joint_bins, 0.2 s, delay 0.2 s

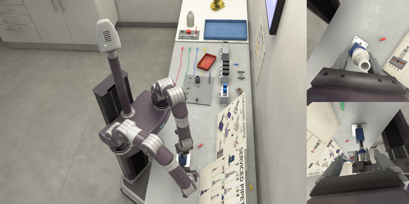R joints 0 41 29 71 -143 -77 29, 418 -56 226, -48 58 -66, -77 -64 -1, 94. L joints -30 37 13 113 -4 37 -3, 308 57 165, -27 21 -94, 60 80 0, 55. Torso joints 779. Base. Camera 866 -647 1707, -47 44 -76, 76 64 -10

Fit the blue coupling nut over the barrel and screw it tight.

128 128 128 128 128 128 128 255 146 122 134 136 169 118 157 148 128 128 128 128
